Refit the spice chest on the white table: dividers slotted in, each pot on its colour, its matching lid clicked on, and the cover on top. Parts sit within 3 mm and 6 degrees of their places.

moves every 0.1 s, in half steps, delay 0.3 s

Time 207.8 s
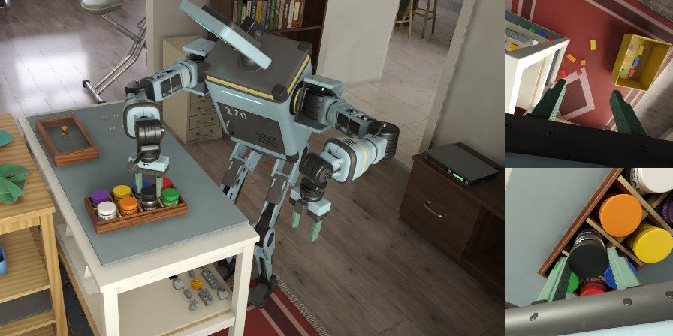C533 R446748590501600499402501518051e427702665 L564745549501600501568500427062e620691602

R499514502
R500514500
R500516500
R500516500
R500518500
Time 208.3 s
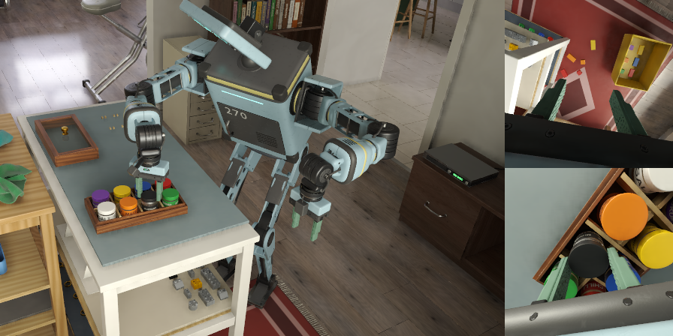C533 R446752590501600499402501519051e427704665 L564745549501600501568500427062e620691602

R500526500
R500532500
R499532502
R499530502
R499520502
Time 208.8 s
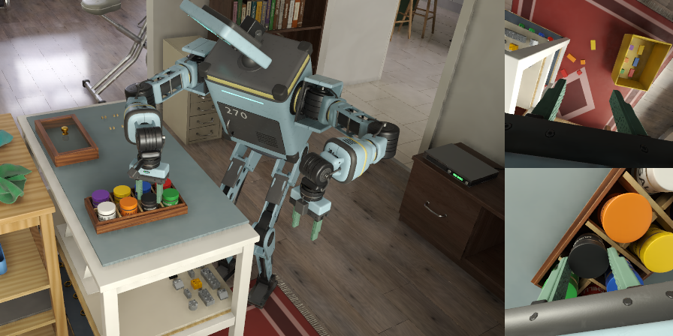C533 R446753590501600497402501519051e427705665 L564745550501600501568500427062e620691602

R499510502
R499498502
R499488502
R500486500
hold
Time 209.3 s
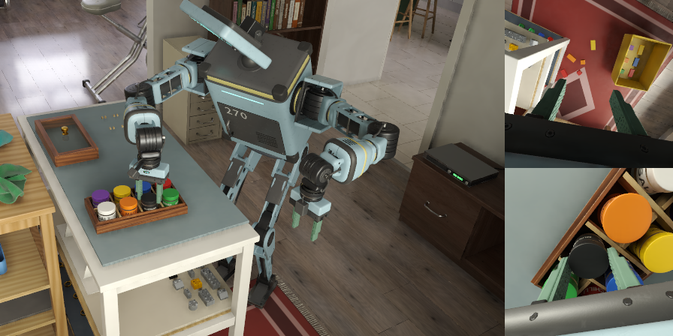C533 R446753590501600498402501518051e426705665 L564745549501600501568500427062e620691602

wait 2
R502502501
R503506499
R503508499
R503508499500500500513
hold
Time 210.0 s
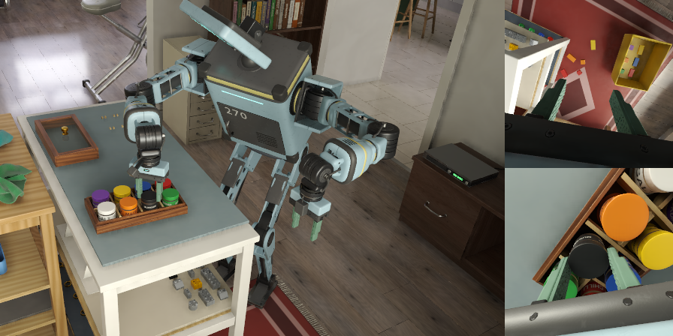C533 R446752590501600498402501519051e427704665 L564745549501600501568500427062e620691602

R500502500
hold
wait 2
R500482500
R496462502500500500485
R482452517
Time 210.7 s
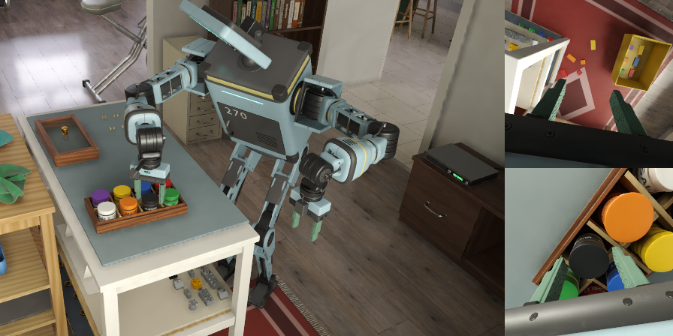C533 R446753590501600498402501519064e427705665 L564745549501600501568500427062e620691602

R464458537500502500500
R443474556500504500500
R429492571501504498500
R425500578501504498500
R424500580501504498500
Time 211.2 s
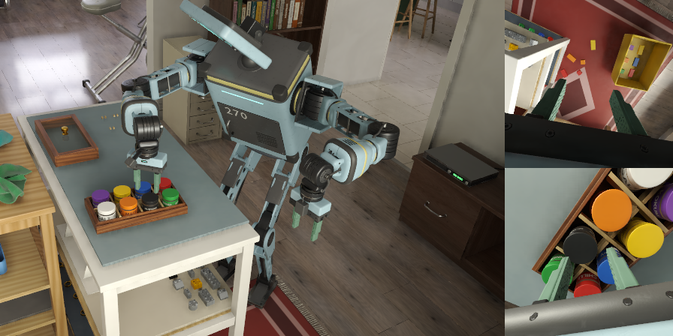C533 R441744595500600498402501519049e418700671 L564745549501600501568500427062e620691602

R424500580502504501500
R422500579502504501500
R422500579501504498500
R422500579501504498500e457494584
R423500577500504500500
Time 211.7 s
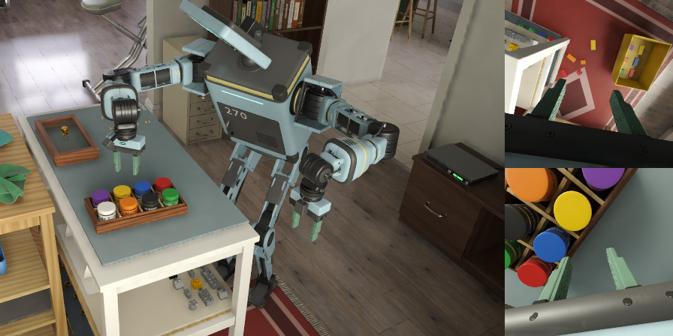C533 R420743617500600498403501523049e399703693 L564745549501600501568500427062e620691602

R423500577500504500500
R424500580503504499500
R424500580503504499500
R422500579500504500500
R422500579500504500500
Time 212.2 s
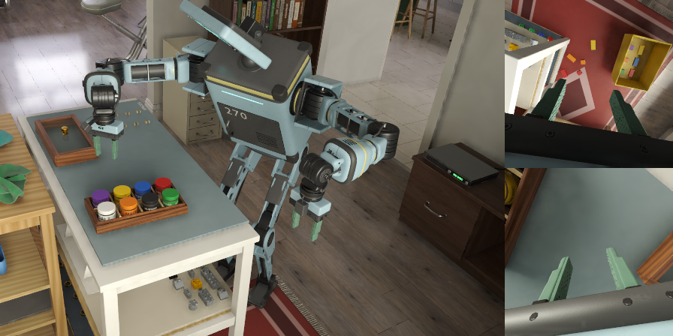C533 R399743638501600498404501527049e389702717 L564745549501600501568500427062e620691602

R422500579502504501500
R423500577502504501500
R423500577500504500500
R422500579500506500500
R426500577
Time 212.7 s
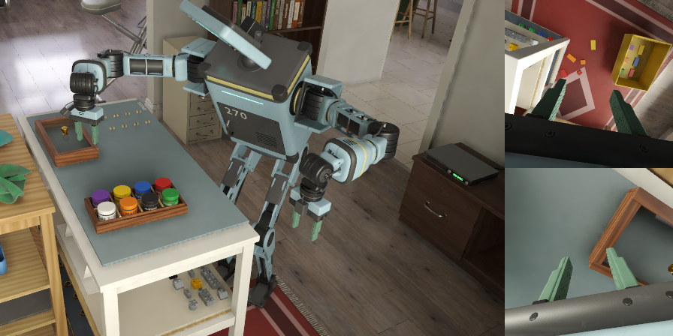C533 R378743660501600499405501530049e387702738 L564745549501600501568500427062e620691602

R432500571502504501500
R443500559
R455500548500502500500
R470500531500502500500
R482500517
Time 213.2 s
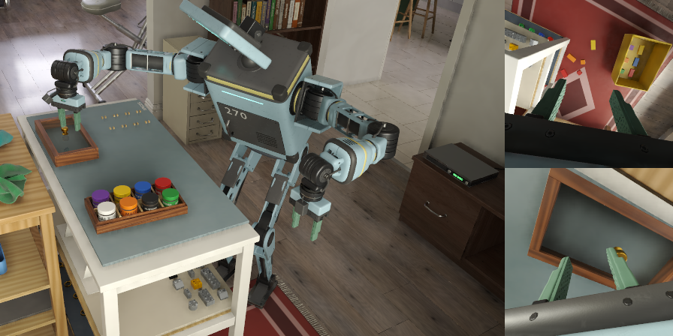C533 R358743680501600499406501534049e388701751 L564745549501600501568500427062e620691602

R491500506
hold
hold
hold
R503514499500500500492e499494502
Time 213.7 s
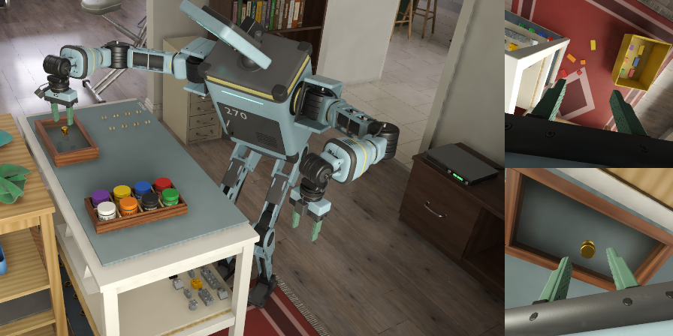C533 R352743686501600499406501535049e389701753 L564745549501600501568500427062e620691602

R503530499
R503540499
R502544501
R502534501
R500520500
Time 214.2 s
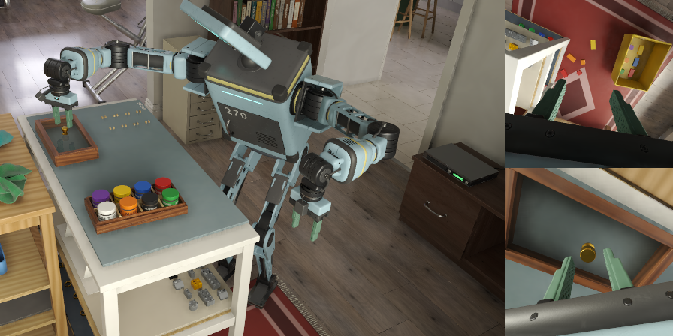C533 R353749686501600499406501535041e389701754 L564745549501600501568500427062e620691602

R500508500
hold
hold
R500500500500500500460
R500500500500500500460
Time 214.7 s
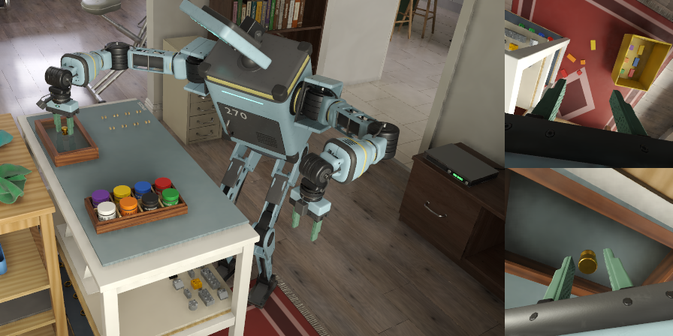C533 R353754686501600499406501535041e389702754 L564745549501600501568500427062e620691602

R500500500500500500462
hold
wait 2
R500482500
R501460498
R506430490500496500500
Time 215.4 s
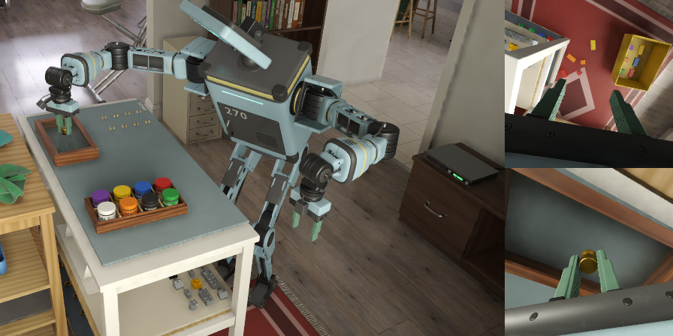C533 R353754686501600499406501535023e389702754 L564745549501600501568500427062e620691602

R517410480500490500500
R537418457499482502500
R554446437500472500500
R564474424500466500500
R569490420500464500500
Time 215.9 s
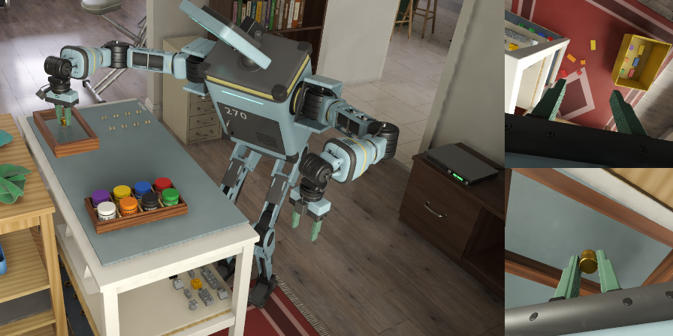C533 R355738683501600499405501531023e388700750 L564745549501600501568500427062e620691602

R572498420500464500500e497496440
R572498420498464499500e499494439
R571496421498464499500e502496431
R571498421500464500500e506498429
R572498420500462500500
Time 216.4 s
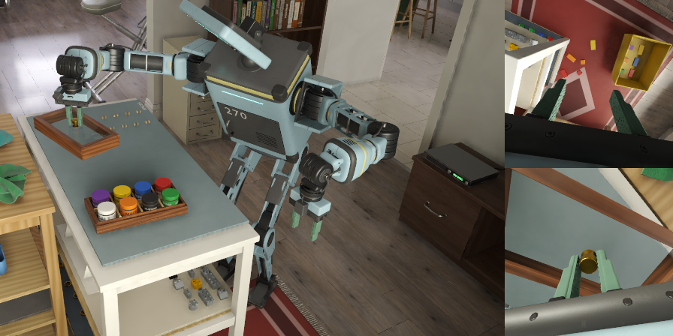C533 R373734663501600499400501498023e387699734 L564745549501600501568500427062e620691602

R571498421500462500500
R571498421500464500500
R569498420498464499500
R569498420498464499500
R571498421500464500500
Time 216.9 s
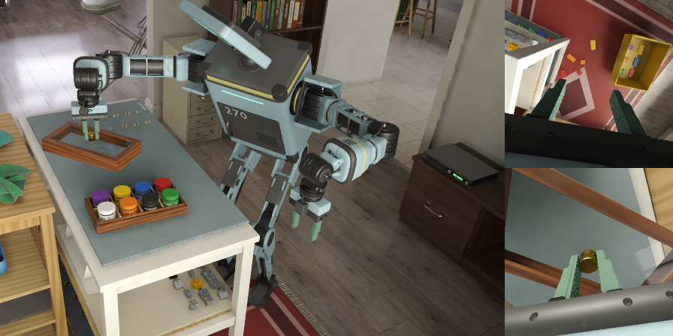C533 R393734641501600500407501463023e390699713 L564745549501600501568500427062e620691602

R571496421499464502500
R571496421497464501500
R571498421498464499500
R571498421500464500500
R566498425500466500500
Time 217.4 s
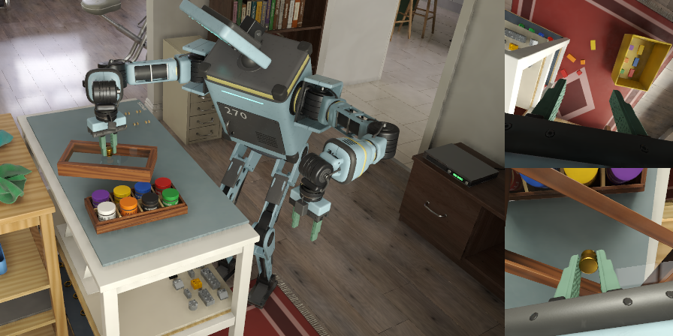C533 R412734619501600499425500434023e400698691 L564745549501600501568500427062e620691602

R562498432499468502500
R551498442499474502500
R540498457500480500500
R524500472498488499500
R514502485498492499500
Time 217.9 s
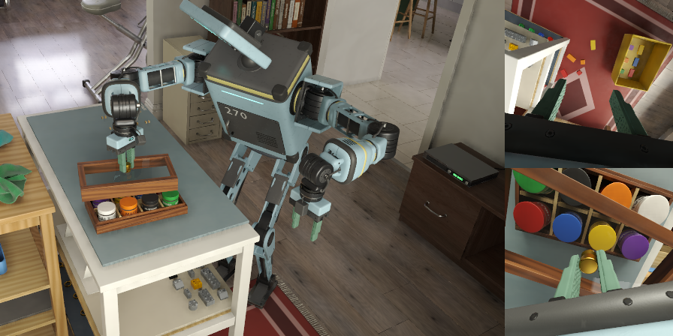C533 R430734599501600500450500413023e418695672 L564745549501600501568500427062e620691602

R506500494
hold
R500498500
hold
R498500499
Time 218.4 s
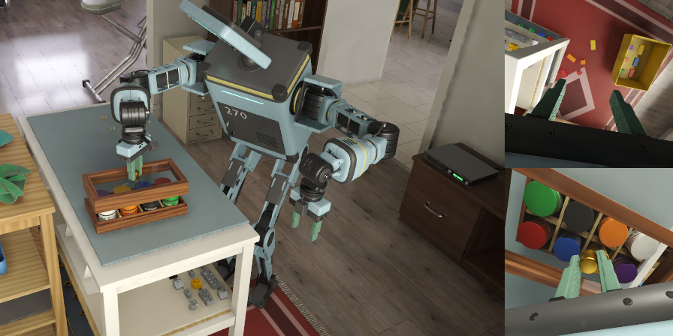C533 R435734593502600500458500409023e422695668 L564745549501600501568500427062e620691602

R497510501498500499500
R493524503498500496500
R491530504498500496500
R493528503498500496500
R496522502
R499516502
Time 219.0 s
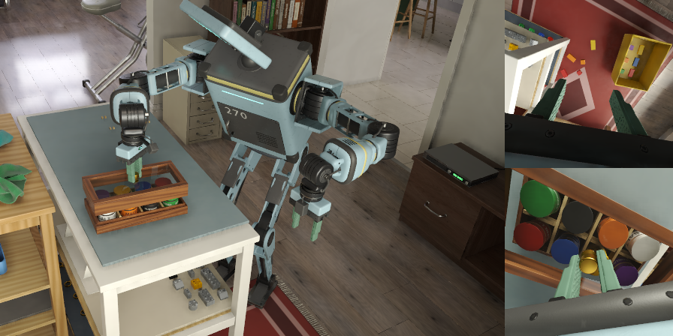C533 R433738594503600498458500409023e420698669 L564745549501600501568500427062e620691602

R504508498
R507502497
R508500498
R507500500502500501500
R505502499502500504500
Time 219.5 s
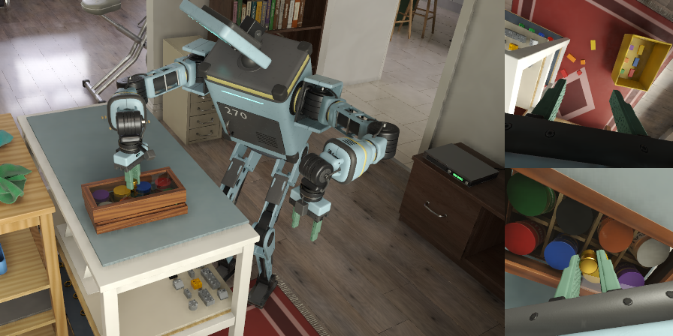C533 R433744593504600498458500409023e420701670 L564745549501600501568500427062e620691602

R504502498502500504500
R501504498502500504500
R500506500
R497506501
R496504502
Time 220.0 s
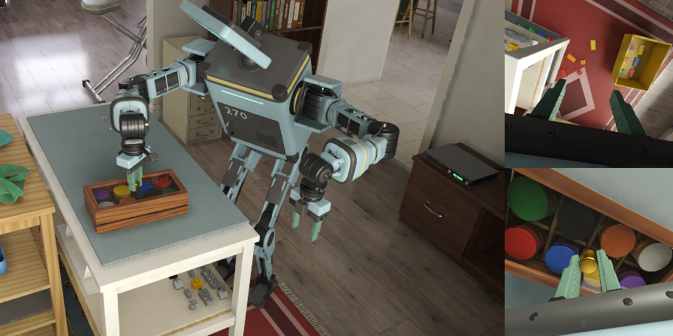C533 R435745593502600500458501409023e422701668 L564745549501600501568500427062e620691602

hold
R500500500
hold
hold
R500500500500500500526
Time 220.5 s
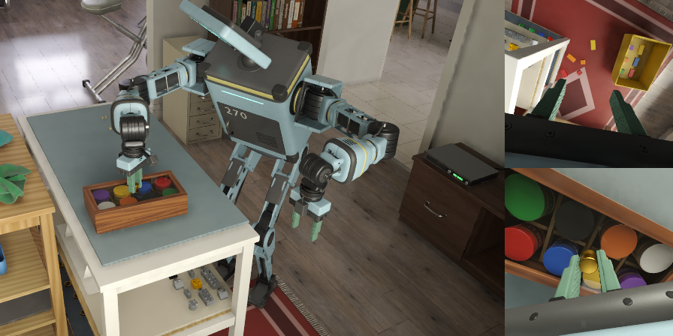C533 R434746593501600500458500409023e421701669 L564745549501600501568500427062e620691602

hold
hold
hold
R500498500
R500484500
R499462502
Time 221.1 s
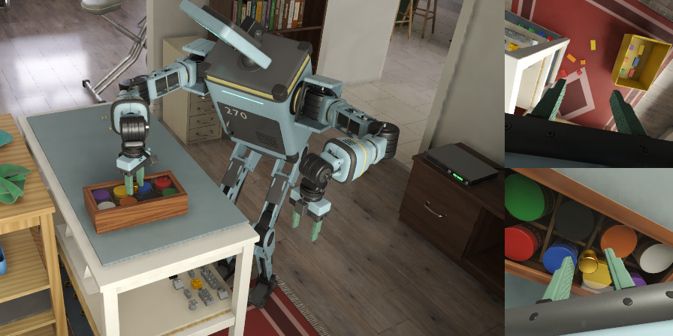C533 R434746593501600500458500409049e422701669 L564745549501600501568500427062e620691602

R498434511
R495416523
R491430553e455464540
R485454582e429470567
R482476596e425484578
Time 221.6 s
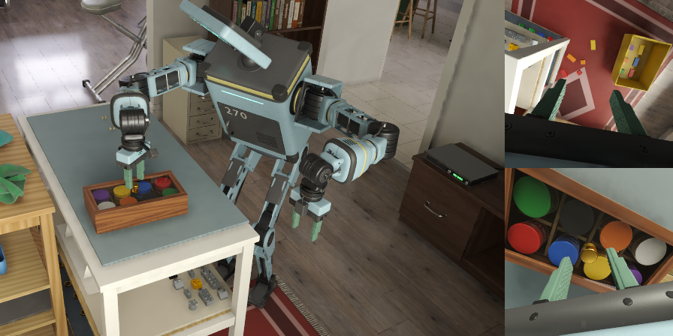C533 R434736595501600500458500409049e420695670 L564745549501600501568500427062e620691602

R484486593e436482576
R487492579e450480568
R491494562e464488553
R493496543e477496538
R496498526
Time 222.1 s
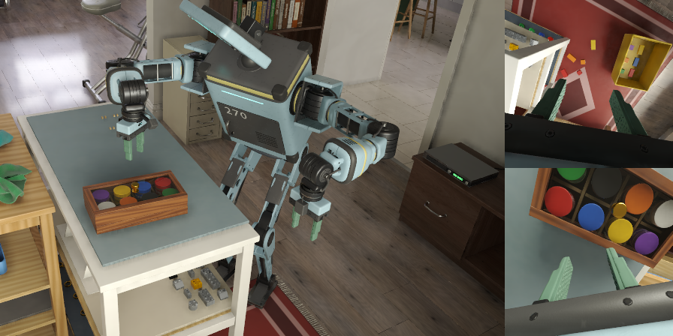C533 R430726617501600499458500409049e403689689 L564745549501600501568500427062e620691602

R498500511
hold
hold
R500500500
hold
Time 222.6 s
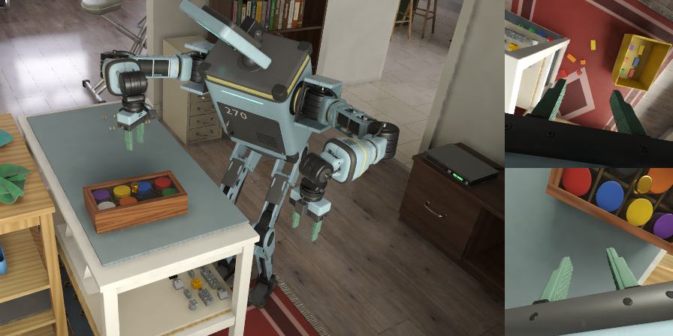C533 R429725625501600500458500409049e400688694 L564745549501600501568500427062e620691602

hold
hold
hold
hold
hold
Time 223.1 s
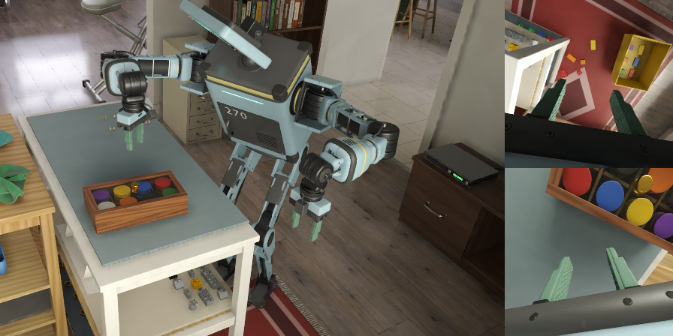C533 R429725625501600500458500409049e400688694 L564745549501600501568500427062e620691602

hold
hold
hold
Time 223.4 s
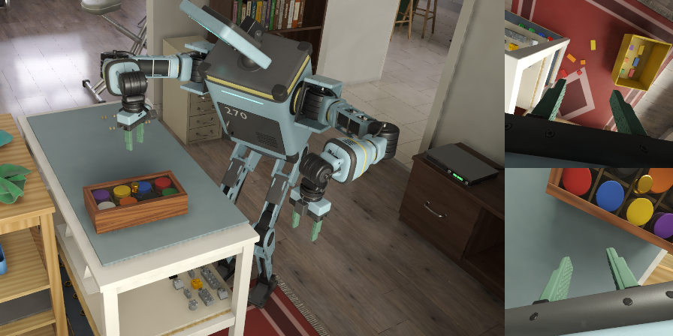C533 R429725625501600500458500409049e400688694 L564745549501600501568500427062e620691602

hold
hold
hold
hold
hold
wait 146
done
